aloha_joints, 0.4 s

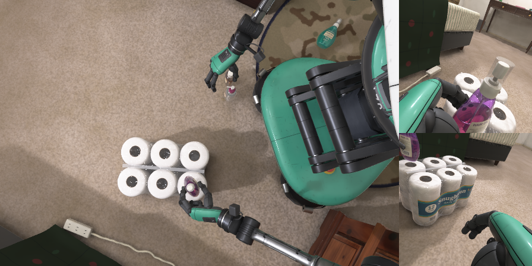R joints -4 49 -27 93 3 2 56, 334 -250 250, -2 36 -93, 99 11 2, 68, tips 15 5 124, 24 88 126, 6 88 125, -10 40 66, -21 39 59. L joints 44 32 -61 65 27 16 73, 547 76 288, 12 -81 -57, -99 -12 -4, 37, tips 15 -18 125, 24 -71 126, 7 -71 125, -10 -43 56, -22 -41 51. Torso joints 6. Camera 506 34 1191, -4 -14 -99, -96 28 0
[0.761, 0.557, -1.068, 1.131, 0.463, 0.277, 1.281, 0.39, 0.015, -0.018, 0.125, 0.024, -0.071, 0.126, 0.007, -0.071, 0.125, -0.010, -0.043, 0.056, -0.022, -0.041, 0.051, -0.062, 0.854, -0.465, 1.619, 0.054, 0.036, 0.976, 0.71, 0.015, 0.005, 0.124, 0.024, 0.088, 0.126, 0.006, 0.088, 0.125, -0.010, 0.040, 0.066, -0.021, 0.039, 0.059, 0.006]

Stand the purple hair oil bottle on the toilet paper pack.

[0.761, 0.558, -1.067, 1.133, 0.463, 0.277, 1.282, 0.23, 0.018, -0.040, 0.120, 0.023, -0.060, 0.123, 0.006, -0.061, 0.122, -0.011, -0.044, 0.055, -0.021, -0.041, 0.051, 0.052, 0.773, -0.584, 1.296, 0.008, 0.243, 0.930, 0.72, 0.015, 0.005, 0.124, 0.024, 0.089, 0.126, 0.006, 0.089, 0.125, -0.010, 0.040, 0.066, -0.021, 0.039, 0.060, 0.006]
